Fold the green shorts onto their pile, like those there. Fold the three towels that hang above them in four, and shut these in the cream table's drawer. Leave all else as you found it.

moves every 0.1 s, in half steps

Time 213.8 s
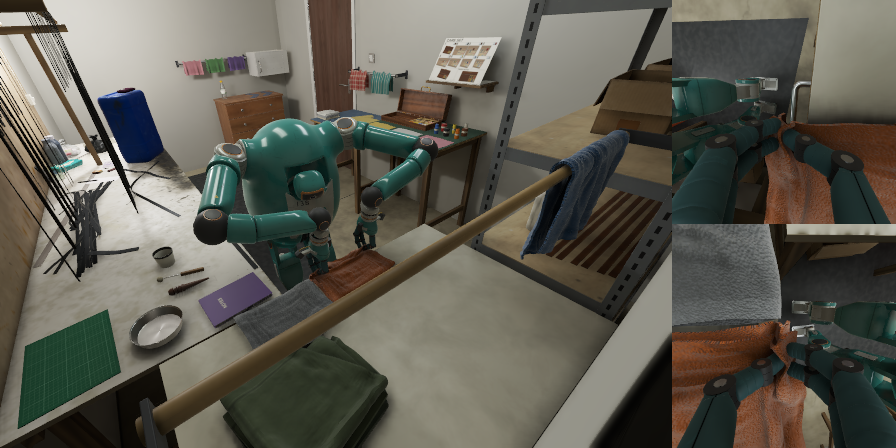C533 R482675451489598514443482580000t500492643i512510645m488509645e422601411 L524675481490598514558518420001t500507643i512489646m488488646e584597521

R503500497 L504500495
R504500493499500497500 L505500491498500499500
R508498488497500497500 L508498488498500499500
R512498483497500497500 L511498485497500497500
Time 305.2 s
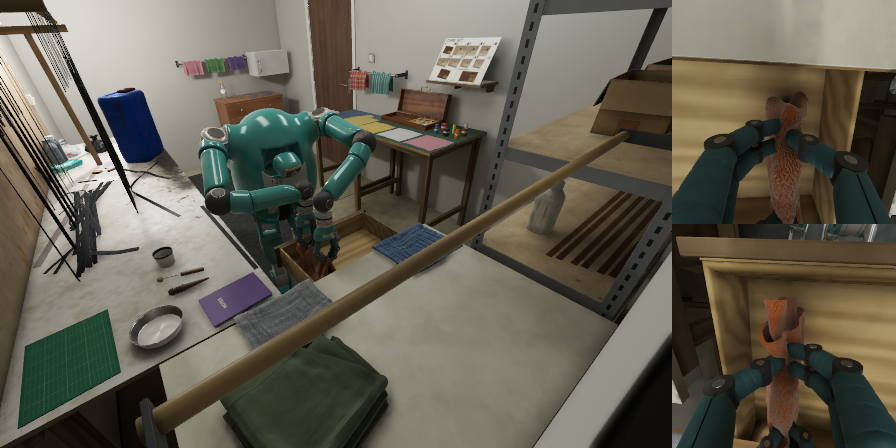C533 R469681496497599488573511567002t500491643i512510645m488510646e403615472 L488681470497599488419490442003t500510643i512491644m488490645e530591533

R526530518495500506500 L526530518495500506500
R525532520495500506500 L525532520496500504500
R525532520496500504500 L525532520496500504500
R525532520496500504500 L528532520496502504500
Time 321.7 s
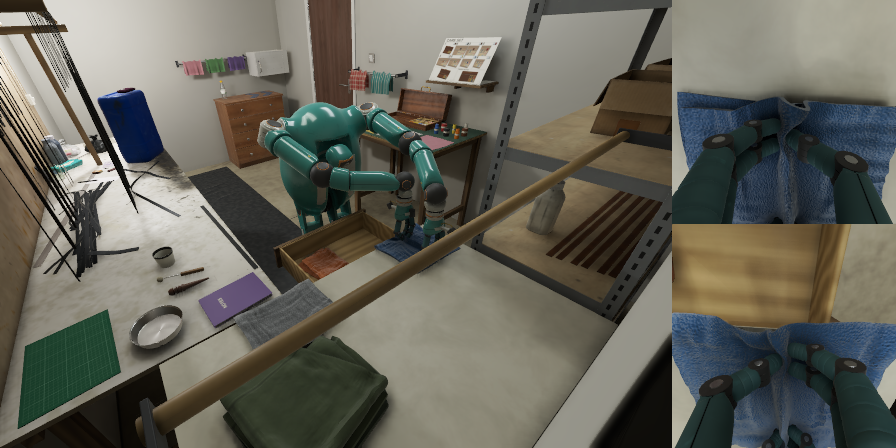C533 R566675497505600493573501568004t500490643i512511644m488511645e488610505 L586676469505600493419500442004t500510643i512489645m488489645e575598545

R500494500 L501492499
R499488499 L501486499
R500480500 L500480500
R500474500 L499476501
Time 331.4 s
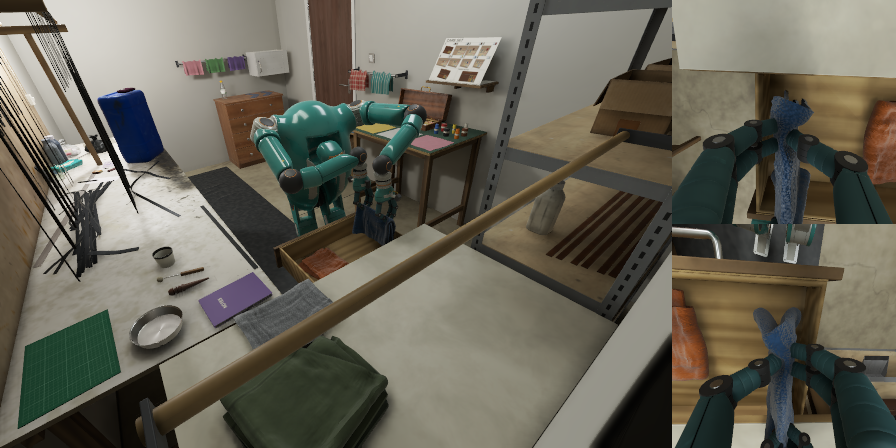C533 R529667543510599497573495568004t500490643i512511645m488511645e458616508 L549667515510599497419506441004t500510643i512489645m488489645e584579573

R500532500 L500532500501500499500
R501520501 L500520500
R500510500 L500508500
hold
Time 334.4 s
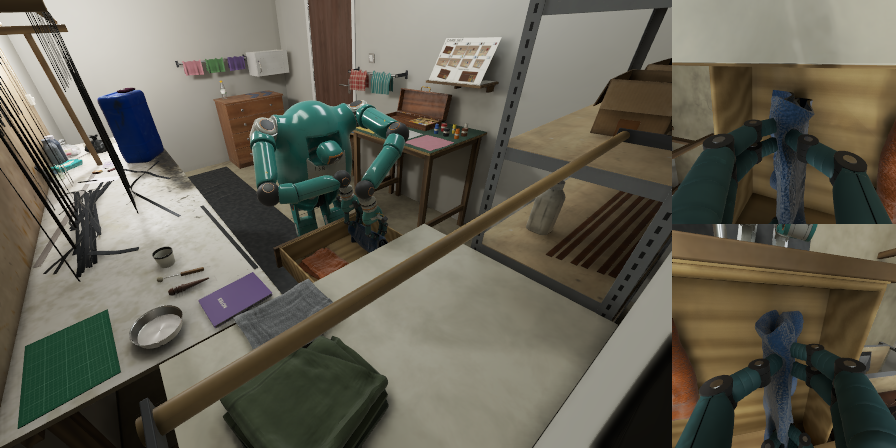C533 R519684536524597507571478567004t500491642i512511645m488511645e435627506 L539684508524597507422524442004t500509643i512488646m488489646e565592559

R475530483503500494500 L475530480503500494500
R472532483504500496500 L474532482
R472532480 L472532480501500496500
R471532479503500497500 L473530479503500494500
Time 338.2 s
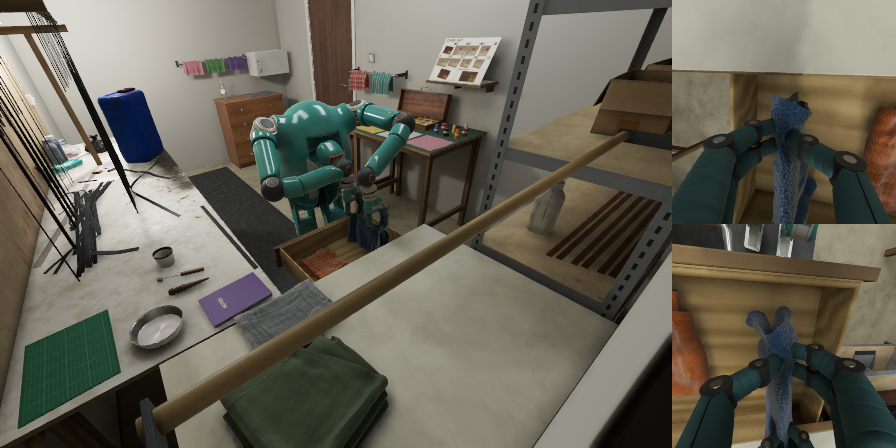C533 R522673538520598501572485568004t500490642i512511645m488511645e443622505 L542673510522598498421516441004t500509643i512489646m488489646e572583563

R549490536 L547492537499500504500
R544494532497502503500 L544494534497500503500e546480536
R531496522497502503500 L532496524497500503500e531484525
R516502512 L516500512
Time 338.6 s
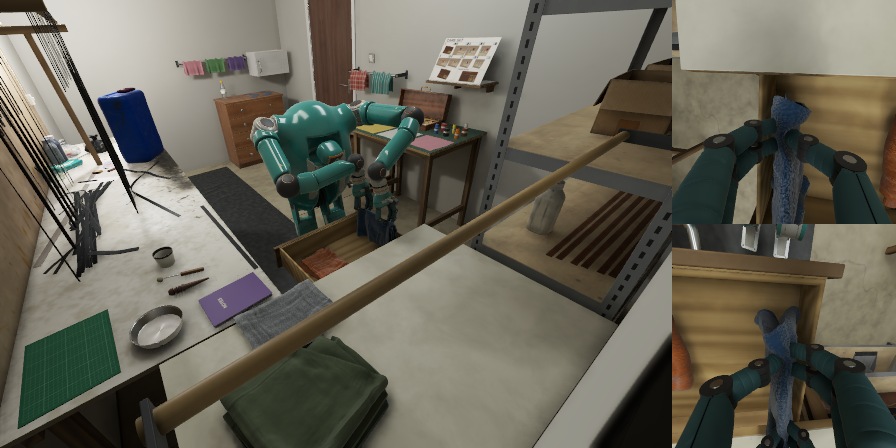C533 R530671545517599499573488568004t500490642i512511645m488511645e455621509 L551671517519598496420513441004t500509643i512489646m488489646e582579570

R500512500t500517491 L500512500500500497500
R488524492501498496500 L488524492501500496500t500481490
R482526487503498494500 L482526487501500496500
R478522483504500496500 L478522483503500494500
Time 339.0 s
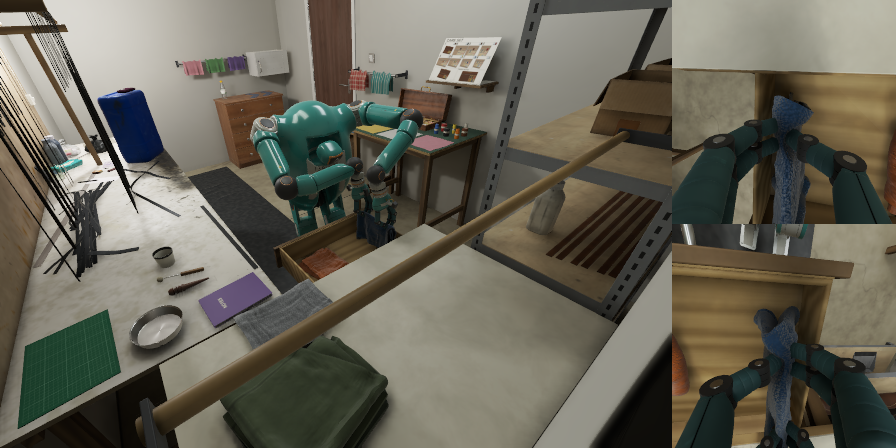C533 R529675544519598500572486568003t500490642i512511645m488511645e452623509 L549675515521598496421515441004t500509643i512489646m488489646e579582568

R471516479503500497500 L472516480503500494500
R465510476503500497500e452500484 L466510475
R462508474503500497500e447496484 L462508471503500497500
R460508472504500496500e443500486 L462508471504500496500
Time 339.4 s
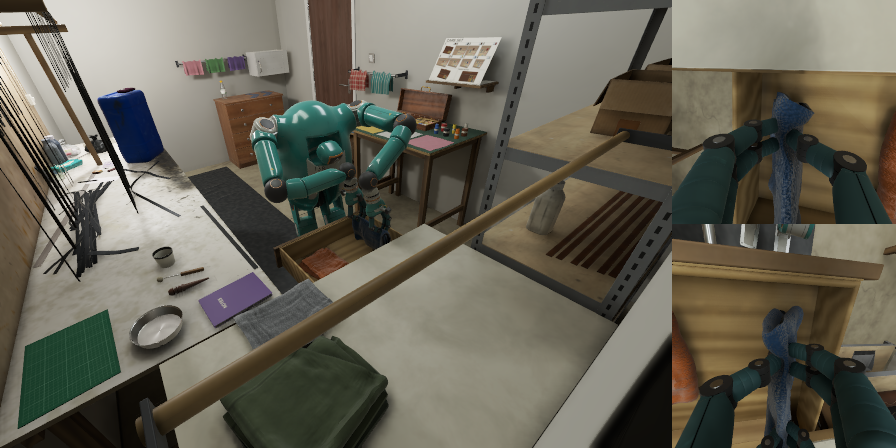C533 R522678538521598502572483568003t500490642i512511645m488511645e442624506 L543678510524597498421519441004t500509643i512489646m488489646e571586562

R462510474 L463510475501500496500
R468514476503500497500 L468512476501498496500
R473514479501498496500 L473512476501498496500
R475516483503498497500 L475514480503500497500i500517492
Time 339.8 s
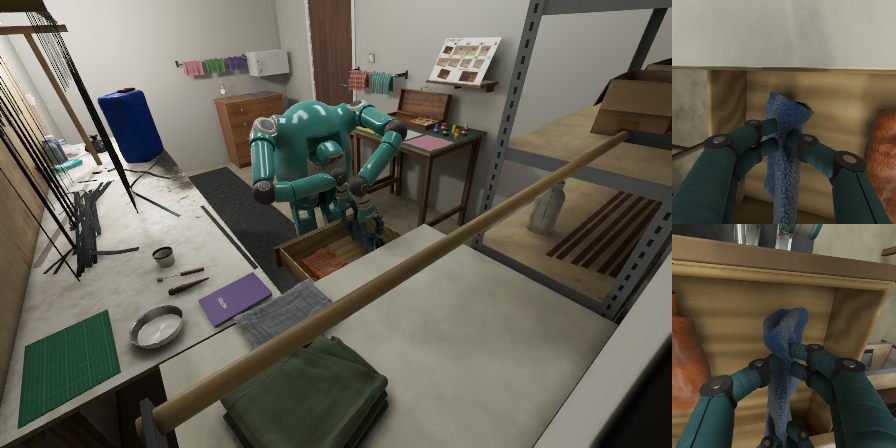C533 R515681533524597504571480568003t500490642i512511645m488511645e431625504 L535681505527596500422522441004t500509643i512489646m488489646e561590557

R478514486503500497500 L481514485
R482512490 L485512489500500497500
R490510493 L491510492
R496506496 L496506496
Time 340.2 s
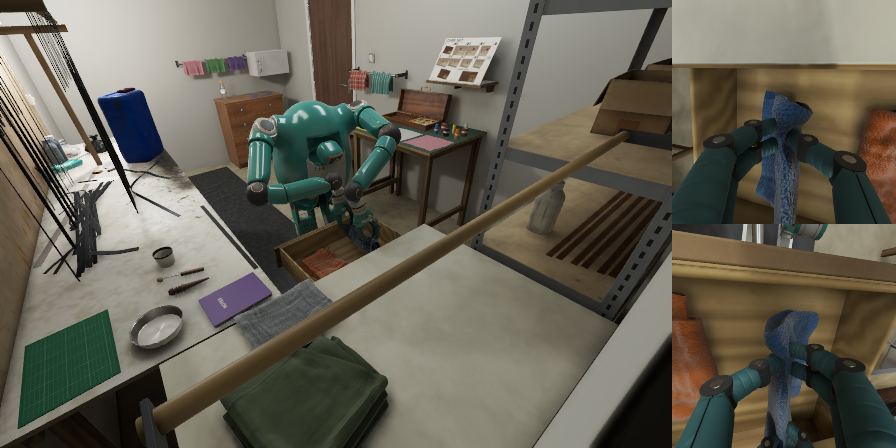C533 R512683531525597505570478567003t500490642i512511645m488511645e426626504 L532683503529596501423524441004t500509643i512489646m488489646e556593555

L499504499
hold
R499500501 L500500500
hold
hold
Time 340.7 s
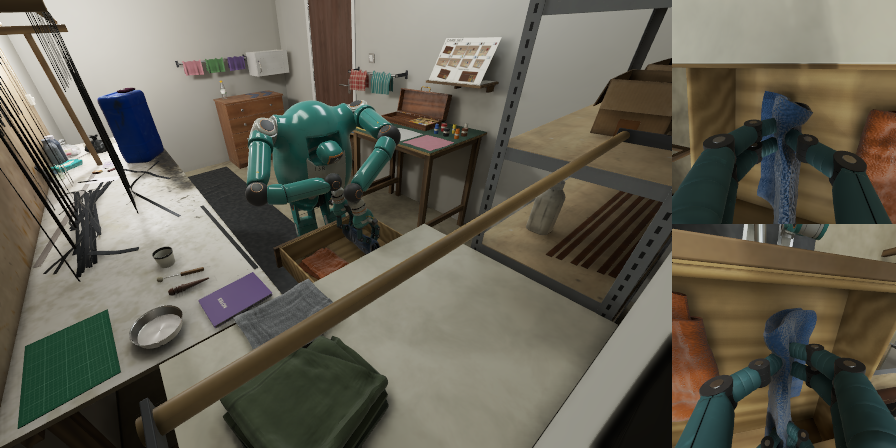C533 R511684531525597505570478567003t500490642i512511645m488511645e425626504 L532684503529596501423524441004t500509643i512489646m488489646e555593555

hold
R488512492500500497500 L491510492501500499500
R478522486 L479522484500500497500
R474526484500500497500 L475528483500500497500
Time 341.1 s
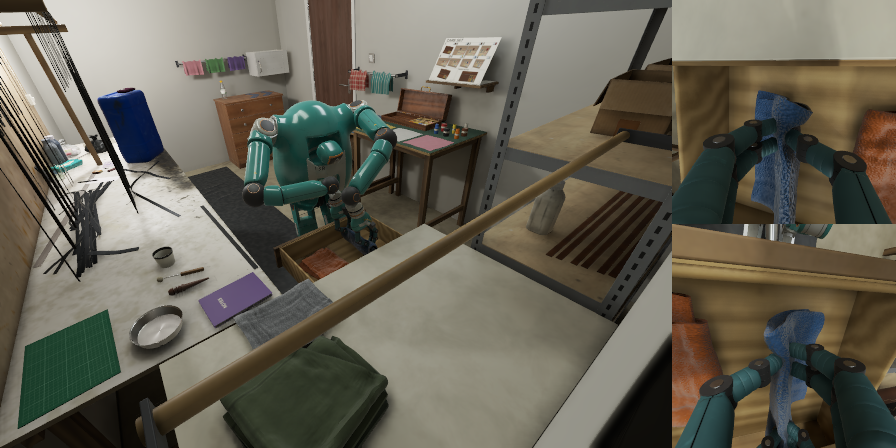C533 R509687529527596505570477567003t500490642i512511645m488511645e422627505 L529687501530596501423525441004t500509643i512488646m488489646e552596554

R477524484500500497500 L478524483498500496500
R481526485 L481524485
R482524487 L482524487
R482524490 L485524487
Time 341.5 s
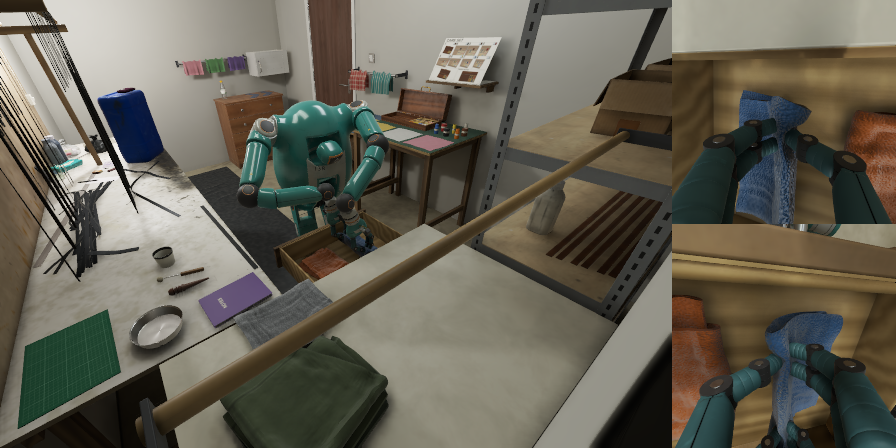C533 R505692526528596505570476567003t500490642i512511645m488511645e416628506 L525692498531595501423526441003t500509643i512488646m488489646e544601553

R484524491 L487524488
R487524491e486500504 L487524491
R487524491e487500502 L490524491
R488524492 L490524491
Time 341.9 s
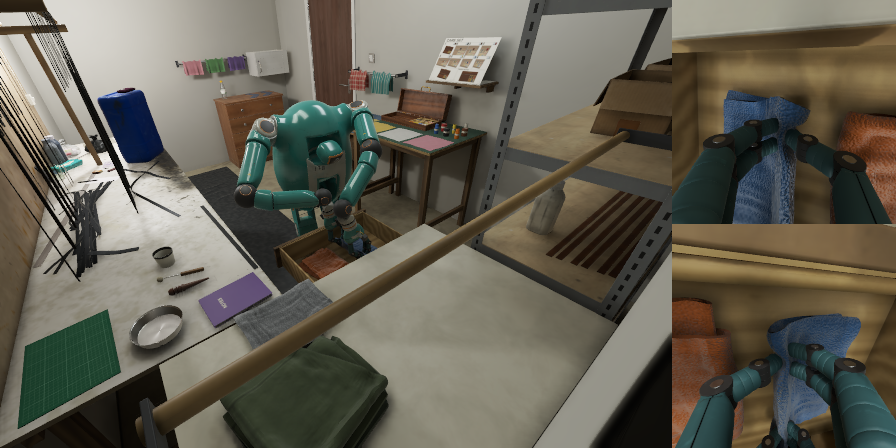C533 R502697523528596505570476567003t500490642i512511645m488511645e413628506 L522697496531595501423526441004t500509643i512488646m488489646e537606553

R487524494 L490524493
R490514493 L491514492
R491510495 L493510493
R493506496 L493506493
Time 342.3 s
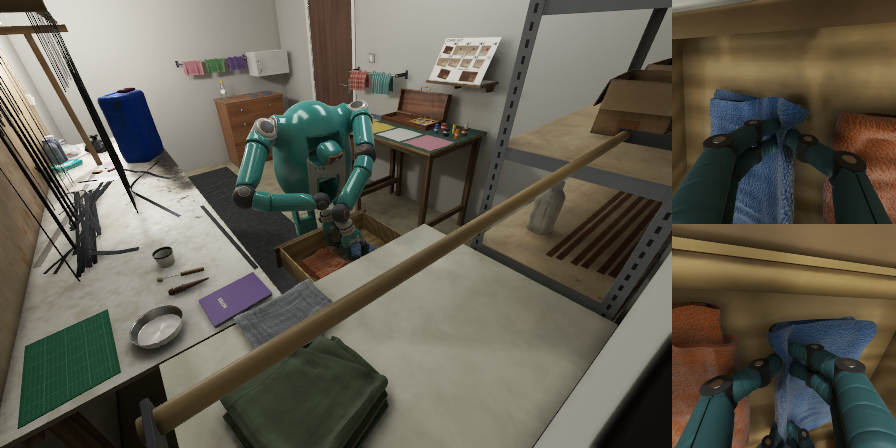C533 R500700522528596505570476567003t500490642i512511645m488511645e411630507 L520700494531595501423526441004t500509643i512488646m488489646e531611554

R493504496 L494502495
hold
hold
hold
R500498500 L501500499t500484492i500515494m500515494
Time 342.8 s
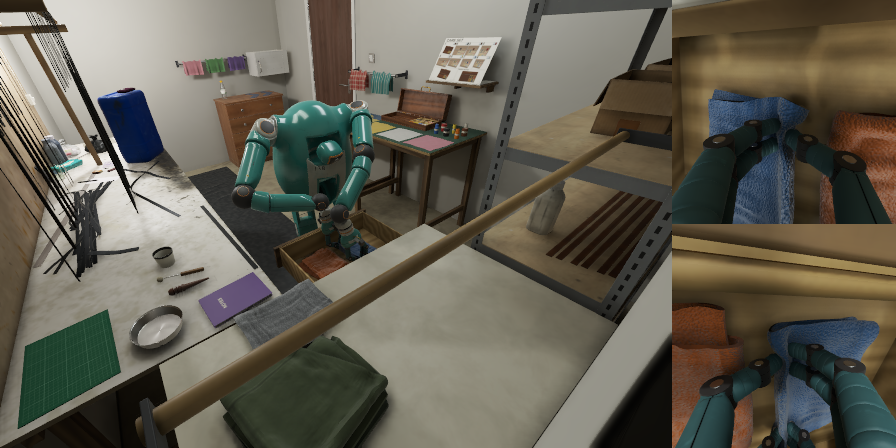C533 R499701522528596505570476567003t500490642i512511645m488511645e410630507 L519701494531595501423525441004t500509643i512488646m488489646e529612554

R499498499t500517492 L500500497t500485493i500514494m500514494
Rt500512495i500490496m500489496 L497500497t500490496i500510496m500510496
R496500499t500499500i500499500m500499499 L497500497t500501500i500501499m500501499
Rt500491503i500506502m500506501 L497498497t500509502i500494501m500494501
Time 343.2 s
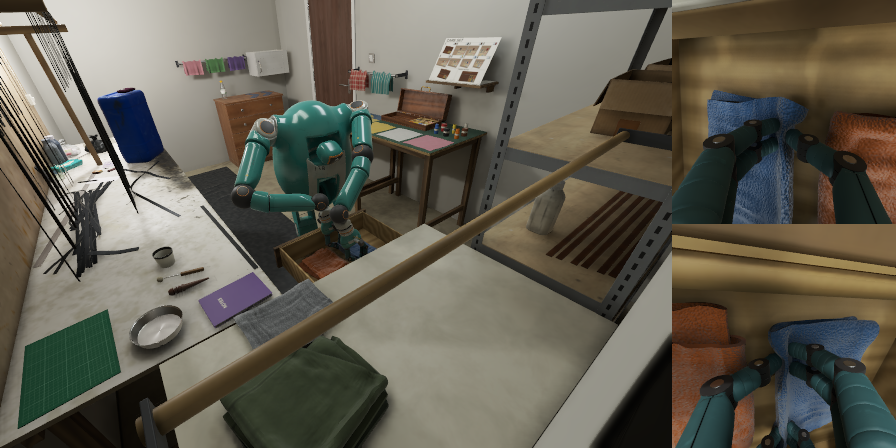C533 R499701521528596505570476567006t500489643i512512646m488512646e410629507 L519701493531595501423525441006t500511644i512487646m488487646e528612554

R497498500t500490503i500507502m500507501 Lt500509502
R499498499t500488502i500510501m500509501 Lt500512501i500491500m500491500
R498498496t500494500i500506500m500505500 L497500500t500506501i500495500m500495500
Rt500495500i500505500m500505500 L496500499t500506500i500494500m500494500
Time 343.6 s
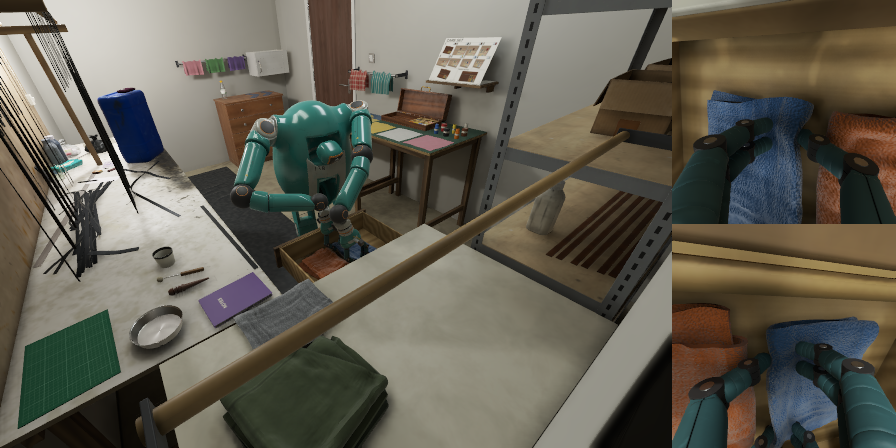C533 R498700521528596505570476567026t500477645i512521647m488520646e409629507 L519700493531595501423526441025t500522646i512480647m488480646e528612554

Rt500498500i500503500 Lm500497500
R499500499 Lt500502500i500498500
Rt500497500i500504500m500504500 L500500500t500503500i500497500m500497500
R499498499i500503500m500503500
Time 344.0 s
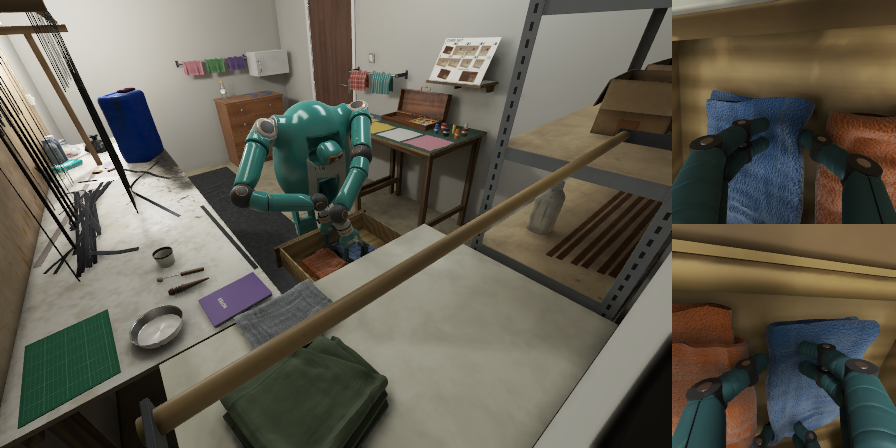C533 R498700521528596505570476567032t500475646i512524647m488524647e409629507 L518700493531595501423526441032t500525646i512476647m488476647e527612554

Rt500497500i500504500m500504500 L499498499t500504500i500496500m500496500
R499498499t500497500i500503500m500503500 L497498497i500496500m500496500
R499498499t500496500i500504500m500504500 L497498497t500503500i500496500m500496500
R497496497 L496498499
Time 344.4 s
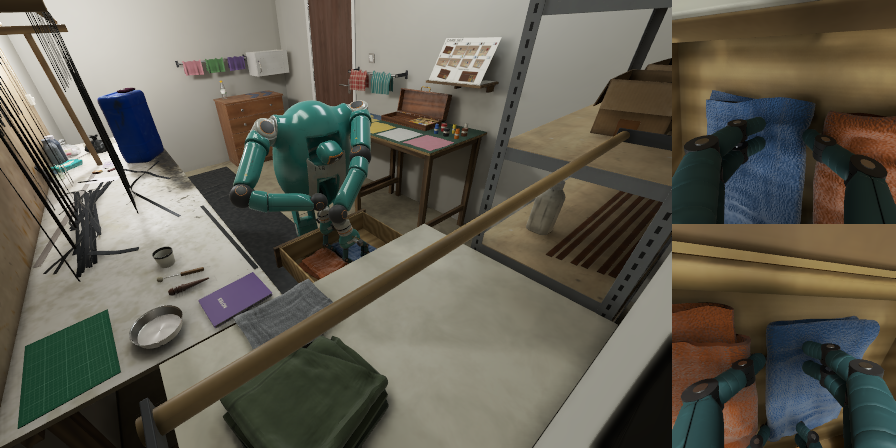C533 R498700521528596505570476567040t500471646i512528647m488528647e409629507 L518700492531595501423526441040t500529646i512472647m488472647e526612555

R496496496499500501500 L496494499499500501500t500502500i500498500m500498500
R493492496496500504500 L494490495497502503500
R493486496496500504500t500499500m500501500 L493486493497502506500m500499500
R491482495496500504500 L491482495497500506500t500501500
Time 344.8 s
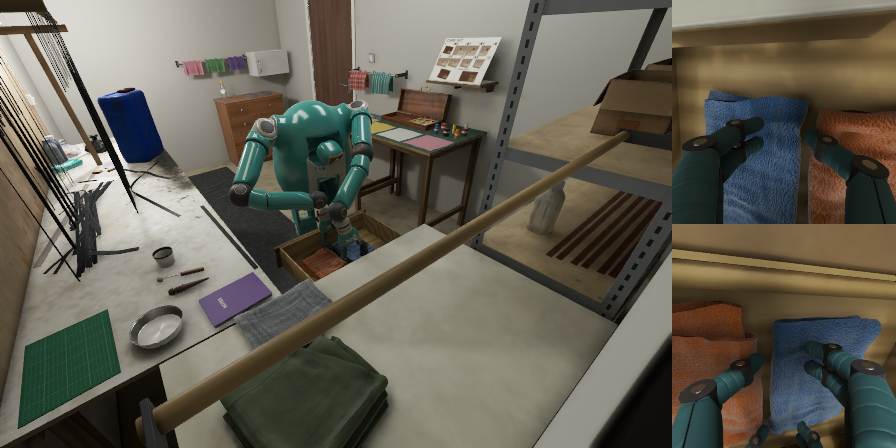C533 R496697519526597503571479568043t500469646i512529647m488529647e408627506 L516697491528596499422522441043t500530646i512471647m488471647e528610554

R491480492497500506500 L491480495496500504500
R491478492497500506500 L490478493495500506500
R494474495495500506500i500501500m500501500 L493476493496500507500t500501500i500499500m500499500
R493470496495502506500 L494470495496500507500
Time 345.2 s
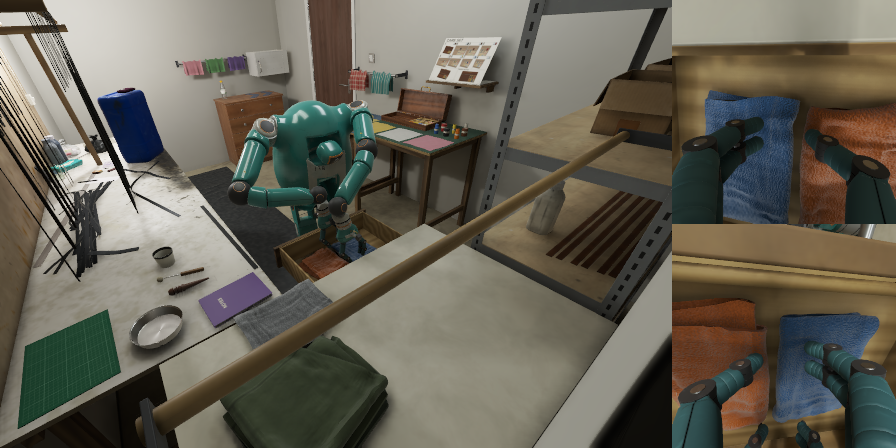C533 R494692518521598500571485568043t500469646i512530647m488530647e409624505 L514692490524597496421517441044t500531646i512470647m488470647e532606553

R493466496496502507500e506474487 L494466495496500507500
R494460495496500507500 L494460495495502506500
R496456496496500507500t500499500i500501500 L493458496495502506500i500499500
R494452497496500507500 L493452496496500507500
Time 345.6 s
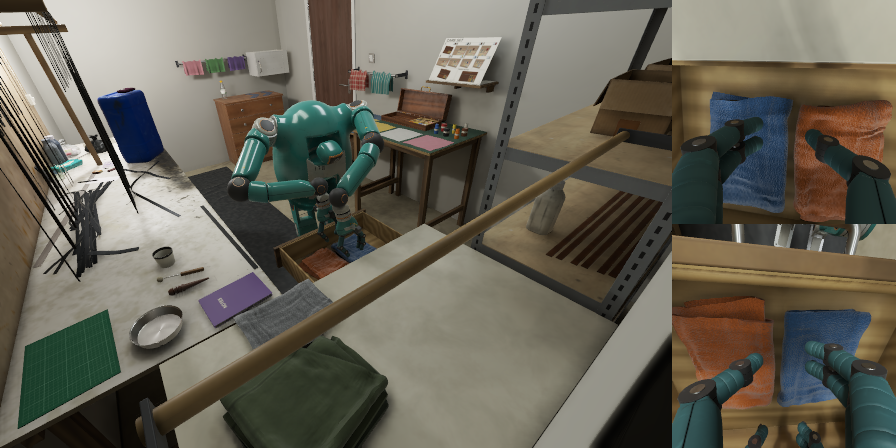C533 R492684517516599497572491568044t500469646i512530647m488530647e410619502 L513684489519598492420511441045t500531646i512470647m488470647e538599552

R494448495495500506500 L494448495496500507500
R494442495495502506500 L496444496496500507500
R496444496496502507500 L494446497496500507500
R499466499 L497466497
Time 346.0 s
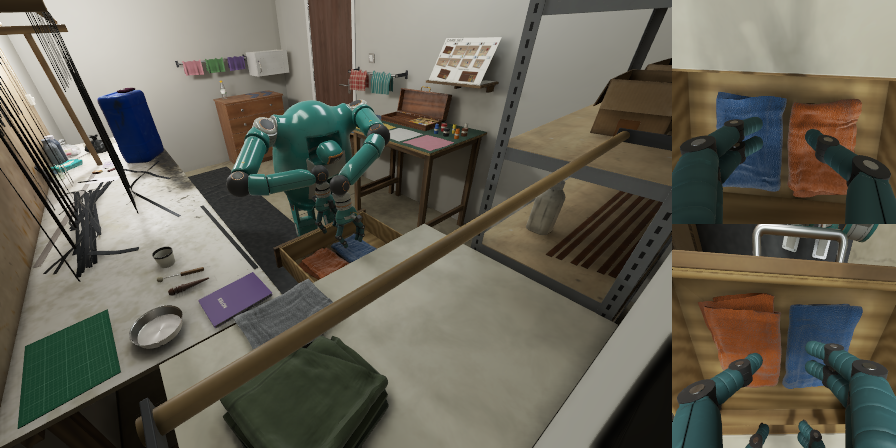C533 R491672516512599493573496568045t500468646i512531647m488530647e412613500 L512672488514598489420505441045t500531646i512469647m488470647e544591552

R500490500 L499488499
L500500500
hold
R500500500 L500502500
R499506499499500501500 L499508499
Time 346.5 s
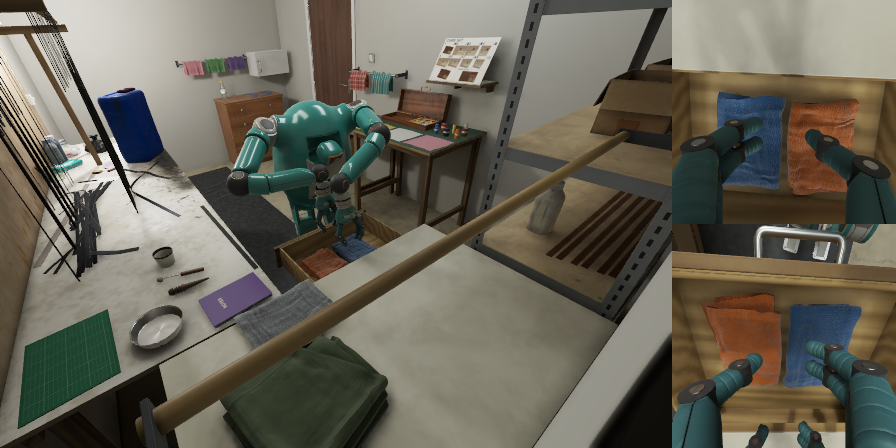C533 R491672516511599493573496568045t500468646i512531647m488530647e412612499 L511672488514598489420505441045t500531646i512469647m488470647e545590552

R496514496t500501500i500499500m500499500 L496516499500502503500t500499500i500501500
R494528492500500506500 L491528498499502504500
R492542488500500508500e507510501 L486540495499500507500m500501500
R492552485499502510500t500501500 L483552495499500510500
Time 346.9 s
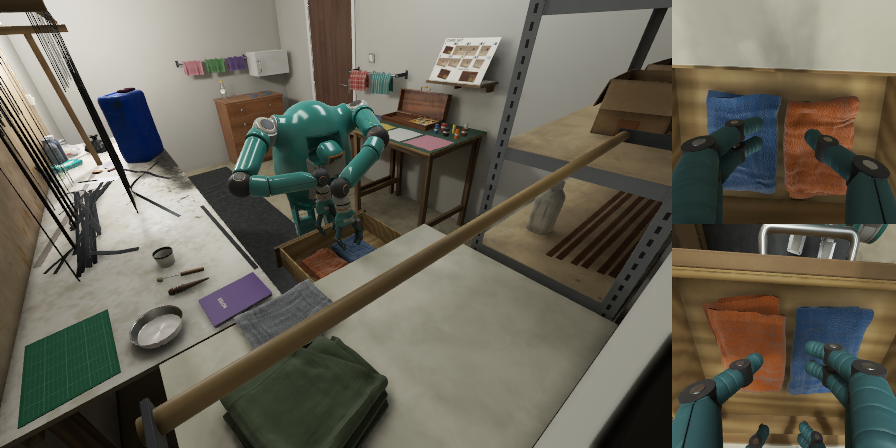C533 R490677514508599493573499568044t500469646i512530647m488530647e413614500 L509677487511599489419502441044t500531646i512470647m488470647e543594552

R491556483498502511500i500499500 L483556495498500511500t500499500i500501500
R491556486498502511500t500501500m500499500 L483554495496502513500m500501500
R491552489498502511500 L484552497498502514500
R494546489498502511500t500504499i500496499m500497499 L489546498499502513500t500496499i500504499m500503499
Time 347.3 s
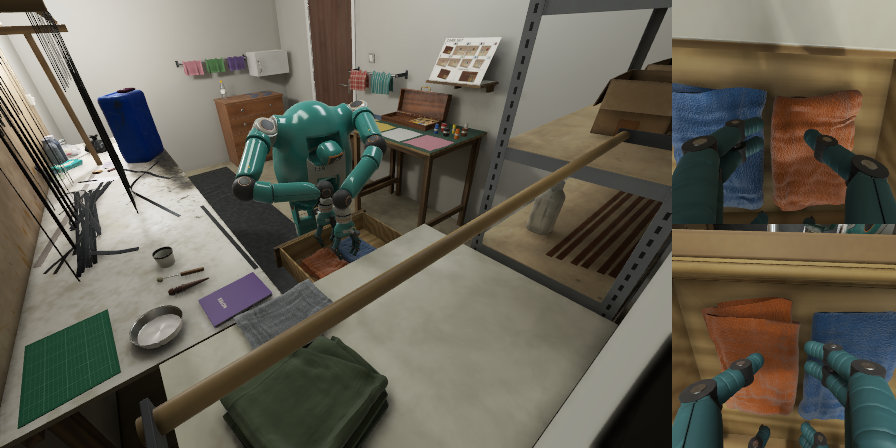C533 R488689511499600491574507567042t500470646i512529647m488529647e416619501 L506689486502599487419494442042t500530646i512471647m488471647e541603553

R495542493498502511500t500501500i500499500m500499500 L493542496499500510500t500499500i500501500m500501500
R497538497499500507500 L496538496
R497534497 L496534499499500501500
R497530497 L497530497
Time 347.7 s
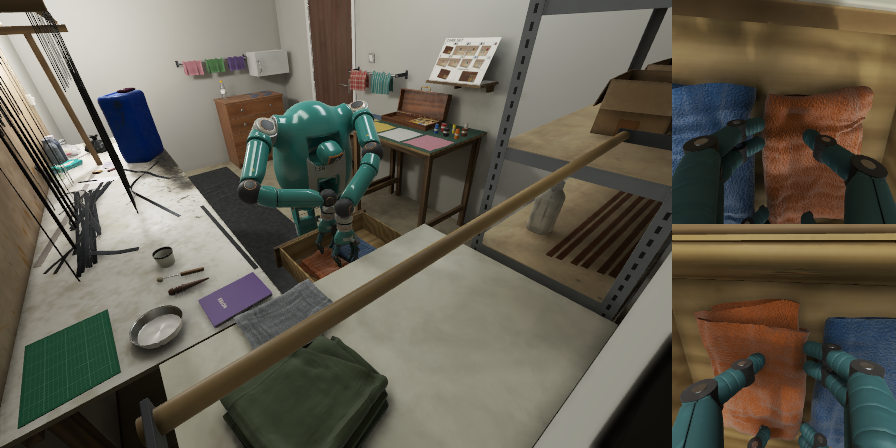C533 R487698510493599491574511566040t500471645i512528647m488528647e419623503 L504697486497599487419490442040t500529645i512472647m488472647e538610554

R497528500 L499526499
R497522500 L500520500
R499514499 L500516500
R500508500 L499510499
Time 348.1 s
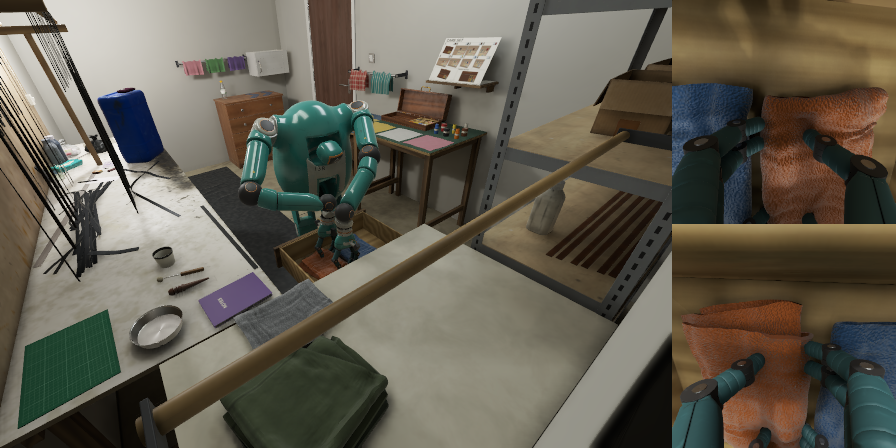C533 R487702510494599491574511566040t500471646i512528647m488528647e419625504 L504702486497599487419490442040t500529645i512472647m488472647e535613555

R500506500 L499506499
hold
hold
hold
